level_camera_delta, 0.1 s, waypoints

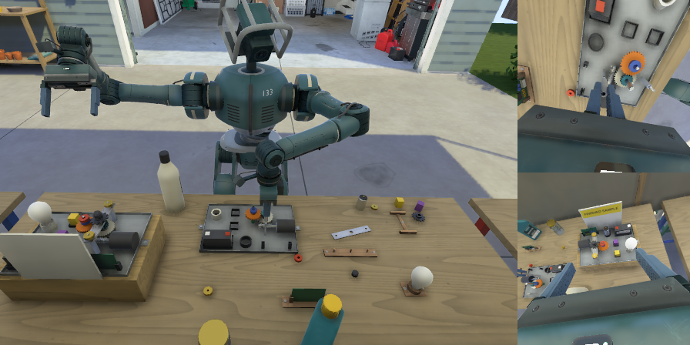R -489 335 683, 7 69 -72, -100 0 -9, 110. L 37 621 612, 0 100 0, 0 0 100, 11. Base. Camera 743, 1 61 79, 100 -2 0

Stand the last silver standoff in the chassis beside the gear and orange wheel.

R501501500 L500503500500500500497 B500500500
